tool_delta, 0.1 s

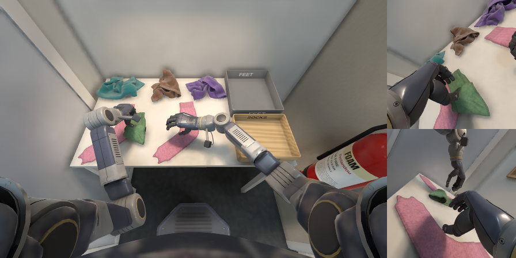R -89 643 392, -56 82 11, -80 -57 17, 50, tips 15 14 125, 21 79 126, 4 79 125, -13 80 122, -27 82 110. L -286 607 423, 0 100 9, 0 9 -100, 30, tips 15 -24 124, 21 -69 125, 4 -69 125, -13 -70 122, -27 -72 109. Base. Head 0 58. Camera 1508, 0 85 53, 100 0 0

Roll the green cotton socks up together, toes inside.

R500500500500500500499t500500500m500500500l500500500 L501507499505500500501t500500500i500500500m500500500r500500500l500500500 B500500500
